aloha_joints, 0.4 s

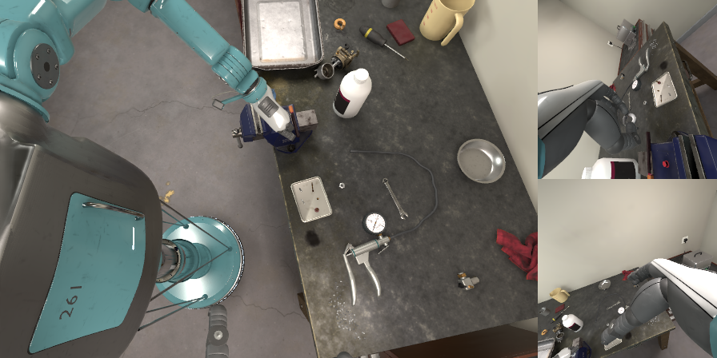R joints 89 38 -52 132 -113 88 -53, 387 -33 648, 14 78 -61, 95 -28 -14, 96, tips 15 -12 123, 21 106 124, 4 106 125. L joints -8 73 -31 106 42 -11 -5, 376 381 188, 32 13 -94, -72 68 -15, 10, tips 17 -29 107, 18 -63 109, 6 -45 63. Torso joints 618. Camera 372 35 939, -3 26 -97, 99 10 0
[-0.143, 1.272, -0.537, 1.847, 0.728, -0.196, -0.085, 0.11, 0.017, -0.029, 0.107, 0.018, -0.063, 0.109, 0.006, -0.045, 0.063, 1.552, 0.662, -0.915, 2.307, -1.977, 1.535, -0.932, 1.00, 0.015, -0.012, 0.123, 0.021, 0.106, 0.124, 0.004, 0.106, 0.125, 0.618]

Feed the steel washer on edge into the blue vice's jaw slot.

[-0.498, 1.347, -0.330, 1.852, 0.517, 0.026, -0.172, 0.00, 0.018, -0.032, 0.105, 0.019, -0.057, 0.105, 0.006, -0.045, 0.063, 1.553, 0.662, -0.915, 2.308, -1.977, 1.536, -0.931, 1.00, 0.015, -0.012, 0.123, 0.021, 0.106, 0.124, 0.004, 0.106, 0.125, 0.618]
